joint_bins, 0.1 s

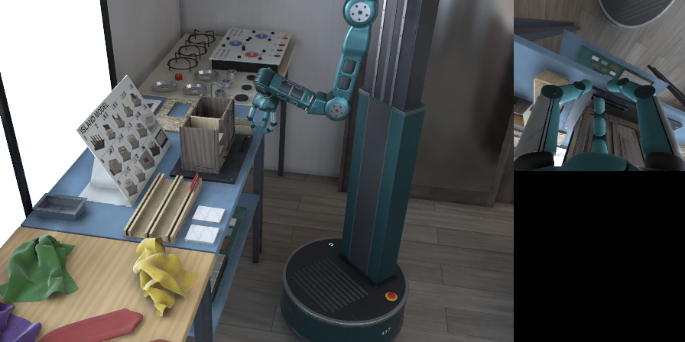R joints 44 1 112 -43 -105 -98, 253 -276 68, 6 -10 -99, 75 66 -2, 28, tips 0 -22 153, 19 11 152, -19 11 153. Torso joints 774. Base. Camera 1339 1328 1120, -47 -70 -54, -84 55 1

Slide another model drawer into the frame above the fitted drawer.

137 143 110 129 126 132 48 128 128 128 128 128 128 128 128 128 128 128 128 128
